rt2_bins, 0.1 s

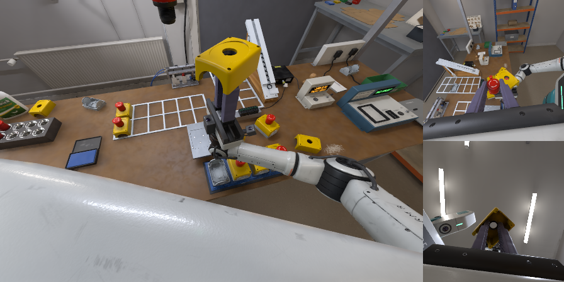R 362 37 426, 1 1 100, 86 50 -1, 25. L 365 130 520, 44 -66 -61, -83 -56 2, 35. Base. Head 13 57. Camera 138 15 545, 53 12 -84, 22 -98 0

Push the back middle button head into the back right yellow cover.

0 128 128 128 128 128 128 225 127 112 125 128 127 127 204 128 128 128 128 128
